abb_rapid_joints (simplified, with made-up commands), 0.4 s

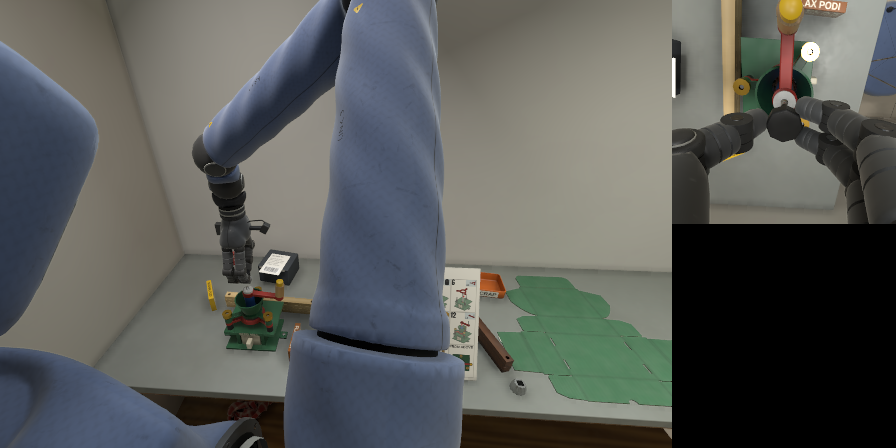R joints 135 1 -126 112 -42 29 13, 620 133 250, 1 1 -100, -99 -12 -1, 23, tips 0 -26 176, 15 19 178, -15 21 178. Torso joints 685. Base. Camera 10 -239 798, 84 16 -51, 19 -98 -1
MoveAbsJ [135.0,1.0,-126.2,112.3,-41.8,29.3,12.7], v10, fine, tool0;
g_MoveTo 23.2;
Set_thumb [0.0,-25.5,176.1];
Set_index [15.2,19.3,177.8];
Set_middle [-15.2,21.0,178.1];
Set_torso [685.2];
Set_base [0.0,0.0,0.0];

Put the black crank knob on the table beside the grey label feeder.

MoveAbsJ [134.8,0.7,-126.3,111.4,-42.0,29.6,12.3], v20, fine, tool0;
g_MoveTo 8.6;
Set_thumb [0.0,-15.0,172.4];
Set_index [15.2,11.7,175.1];
Set_middle [-15.2,11.3,175.1];
Set_base [0.1,0.1,0.0];
